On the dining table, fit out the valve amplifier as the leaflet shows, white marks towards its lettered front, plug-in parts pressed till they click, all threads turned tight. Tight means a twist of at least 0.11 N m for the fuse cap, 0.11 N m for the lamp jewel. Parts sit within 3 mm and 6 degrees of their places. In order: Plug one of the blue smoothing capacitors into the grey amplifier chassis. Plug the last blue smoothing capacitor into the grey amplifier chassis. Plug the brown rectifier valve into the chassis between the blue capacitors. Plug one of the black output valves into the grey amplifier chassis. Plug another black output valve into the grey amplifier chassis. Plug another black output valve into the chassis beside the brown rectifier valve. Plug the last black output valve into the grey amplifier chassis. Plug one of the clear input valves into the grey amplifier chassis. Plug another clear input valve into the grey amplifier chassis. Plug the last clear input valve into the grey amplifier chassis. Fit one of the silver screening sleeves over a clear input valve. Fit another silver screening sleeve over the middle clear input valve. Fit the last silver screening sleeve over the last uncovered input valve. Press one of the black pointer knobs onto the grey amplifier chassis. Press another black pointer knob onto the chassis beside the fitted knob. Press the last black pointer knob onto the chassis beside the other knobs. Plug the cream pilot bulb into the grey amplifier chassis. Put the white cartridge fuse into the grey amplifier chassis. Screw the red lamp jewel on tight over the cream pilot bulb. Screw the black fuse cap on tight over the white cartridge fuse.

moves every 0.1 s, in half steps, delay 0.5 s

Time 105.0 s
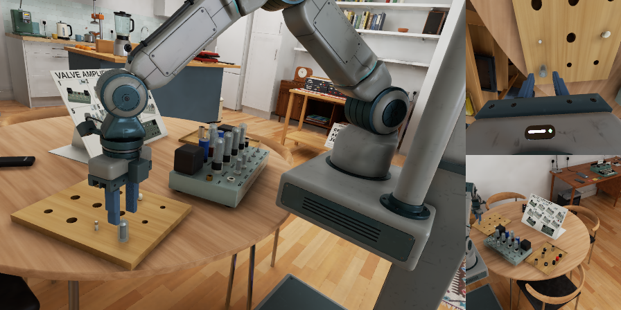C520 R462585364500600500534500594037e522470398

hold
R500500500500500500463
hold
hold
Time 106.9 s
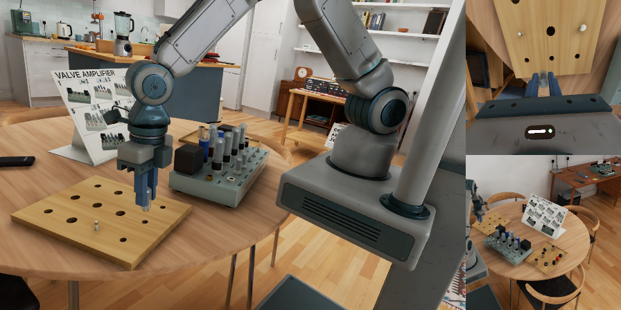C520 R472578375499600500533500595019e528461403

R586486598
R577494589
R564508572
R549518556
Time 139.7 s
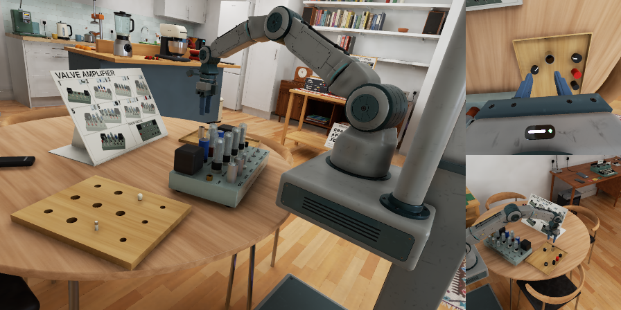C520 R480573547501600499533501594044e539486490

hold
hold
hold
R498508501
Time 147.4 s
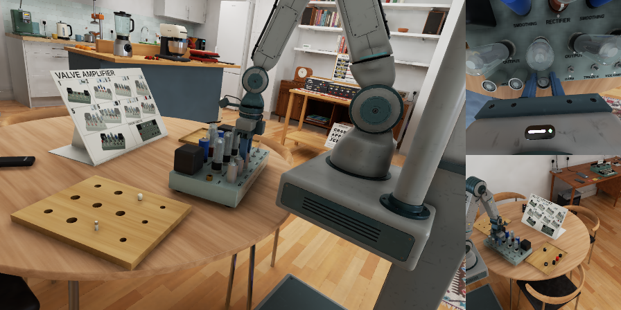C520 R521579447501600501533499594026e556440441

R500512500
R502514499
R502516499
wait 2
R503506500
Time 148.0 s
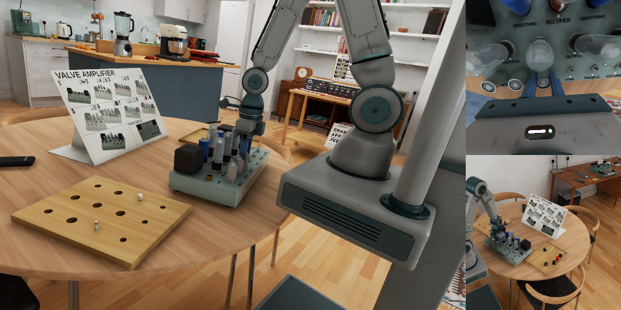C520 R521580447501600501533499594026e555441441

R503498500
R503496500
hold
hold
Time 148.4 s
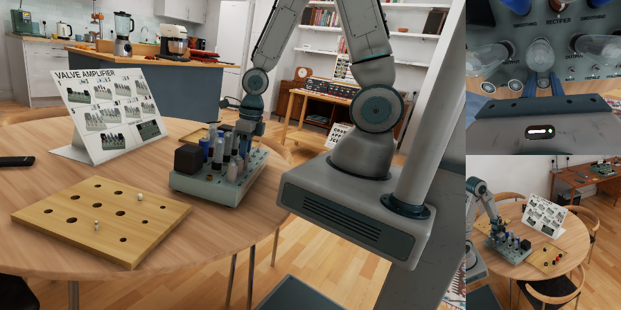C520 R521580447500600501533499594026e555441441

R500500500500500500500
hold
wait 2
R500500500500500500510
hold
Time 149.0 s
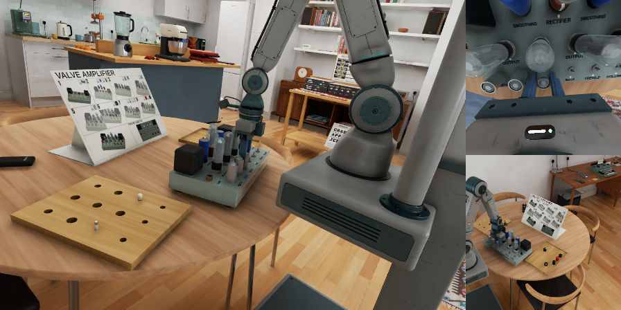C520 R521580447500600501533499594026e556441441

hold
hold
hold
hold
R500488500
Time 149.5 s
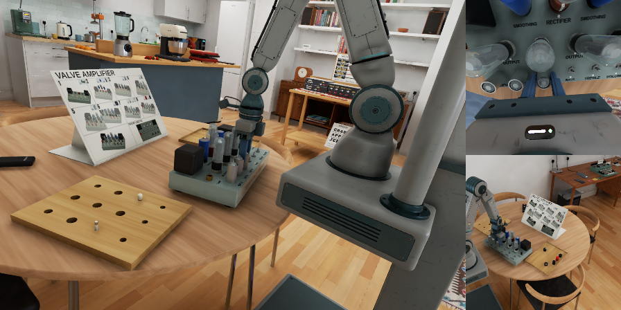C520 R521580446500600501533499594037e555441441

R503472500
R501448502500496500500
R498430504500492500508
R492408516500480500500
R486398531500468500500
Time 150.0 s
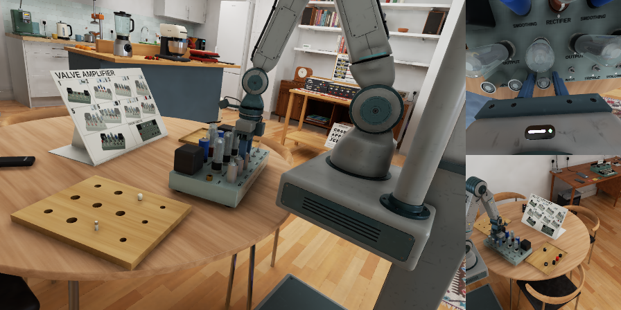C520 R521580447501600501533499594036e555441441

R474412558499458498500
R466438583499452498500
R456472606499446498500
R453498615500440500500
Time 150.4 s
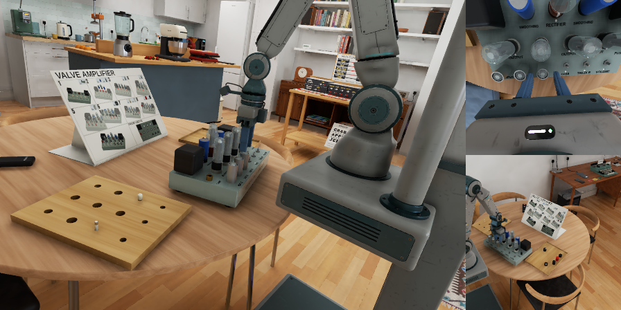C520 R521566448500600501527499596044e570435437

R450518618500434500500
R450528618500432500500
R451532617500430500500
R451532617500428500500
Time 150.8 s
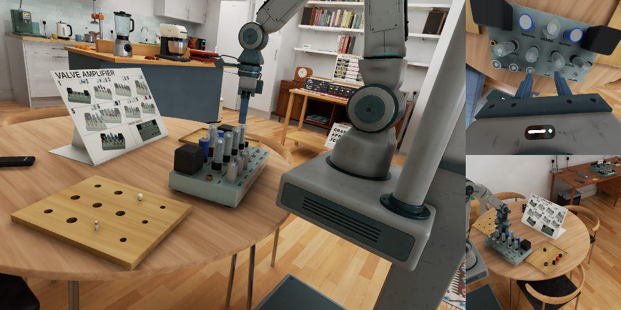C520 R515552460500600501499499600044e576433436

R451532617501428502500
R451532617501430502500
R451536617501432502500
R452542614500434500500
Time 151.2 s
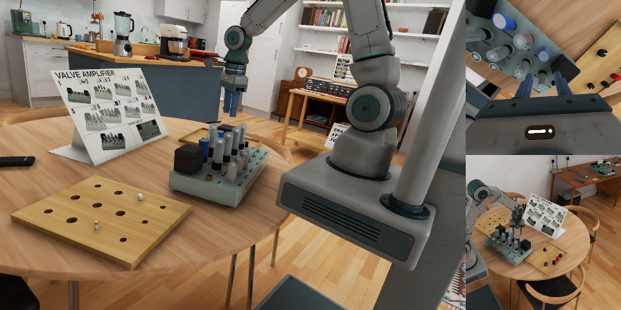C520 R505555485501600500454500589044e566439452

R456558606501440502500
R460572595501446502500
R468586573501452502500
R477592551501462502500
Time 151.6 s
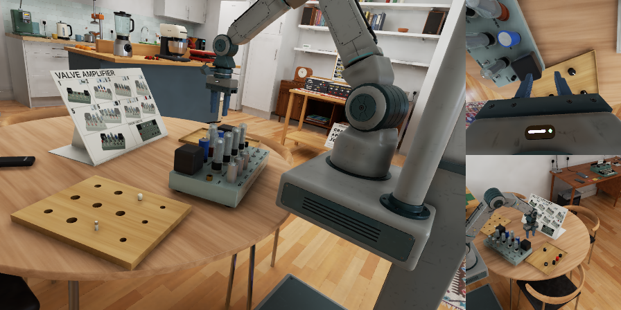C520 R496561508501600500417501555044e559451471

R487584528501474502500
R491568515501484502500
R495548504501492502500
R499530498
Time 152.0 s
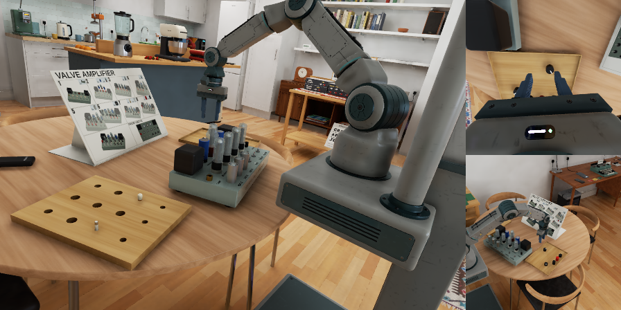C520 R487574530501600500401501517044e553469488

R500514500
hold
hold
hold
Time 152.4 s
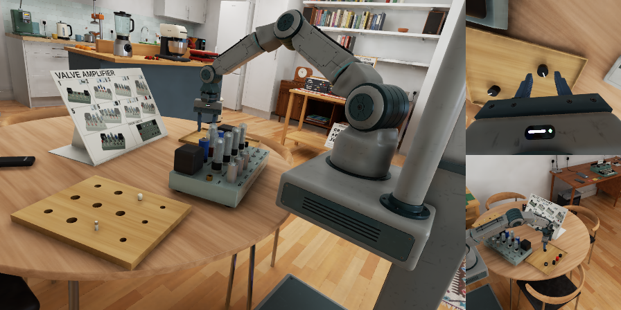C520 R485590535500600500400500499044e548484496

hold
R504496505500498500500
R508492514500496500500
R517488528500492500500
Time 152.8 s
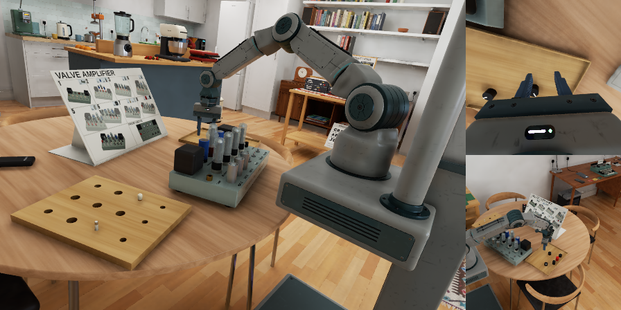C520 R484592535500600500400500499044e548486496

R524488540500488500500
R524494544500488500500
R522504538500492500500
R513510523
R506512511
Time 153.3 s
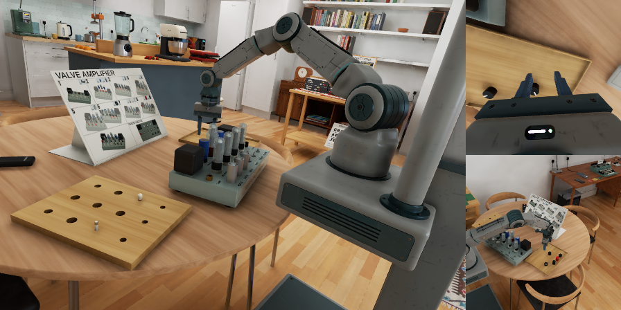C520 R485592536500600500400500498044e548486497

R502508503500500500500
hold
R500500500
hold
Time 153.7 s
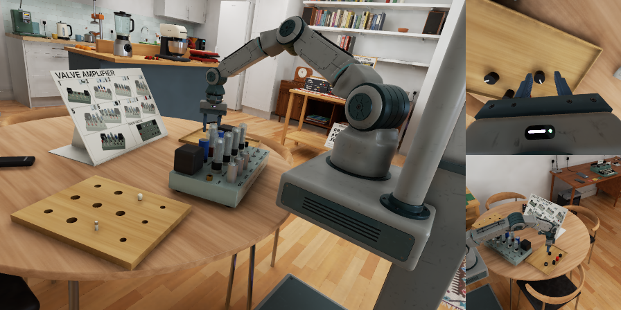C520 R490590545500600500400500490044e552488500

hold
hold
R505508506
R508516514
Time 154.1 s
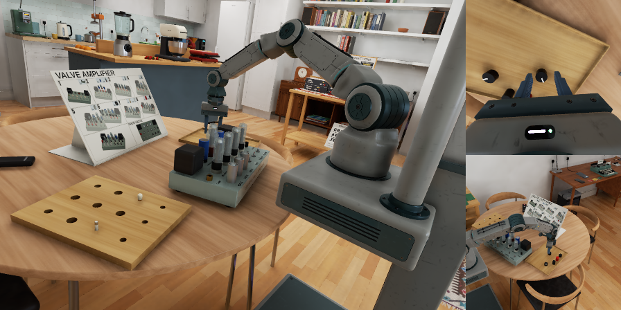C520 R491592546500600500401500490044e552490501

R507522512
R502522506
R500514500
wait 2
R500500500500500500460
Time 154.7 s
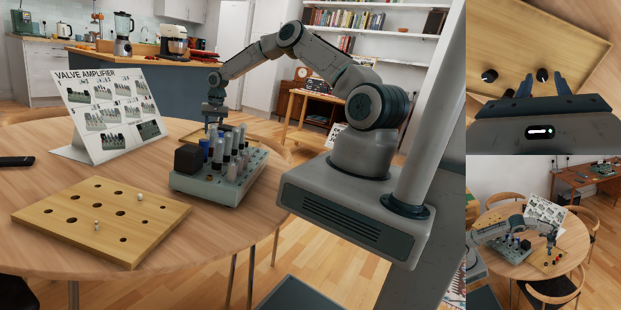C520 R492594547500600500400500490044e552491502

R500500500500500500460
R500500500500500500460
hold
hold
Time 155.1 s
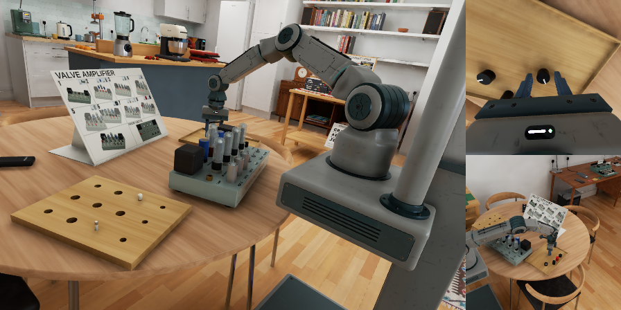C520 R492597548500600500400500490044e552493502

R500500500500500500490
R500500500500500500490
R500500500500500500490
hold
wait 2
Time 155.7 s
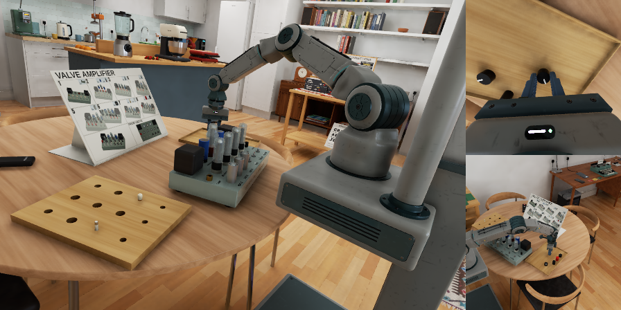C520 R492597548500600500400500490026e552493502

hold
R500488500
R500474500500502500500
R502450499500506500500
R502430493500512500500
R508408478500524500500
R516398459499538498500
R526400436499552498500
R533414416500562500500
R541430400500568500500
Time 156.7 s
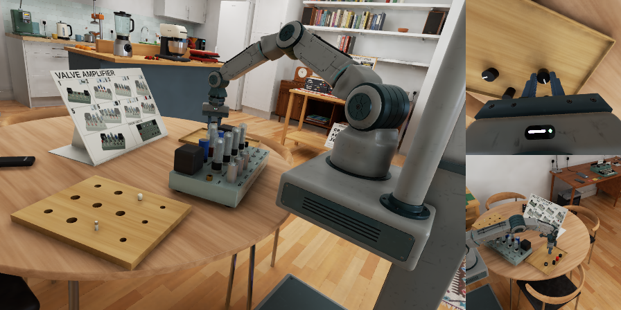C520 R492590548500600500400500493026e554487500

R545444392499574498500
R547454388497578500500
R547460385497582500500
R549462383499584498500
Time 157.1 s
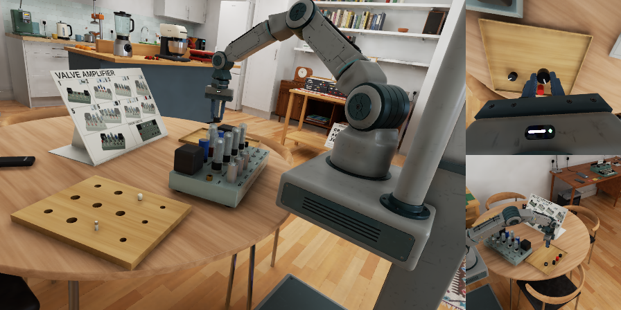C520 R495572540500600500401500517026e557473493

R547462385499584498500
R547462385499582498500
R547466385499582498500
R547476382499578498500
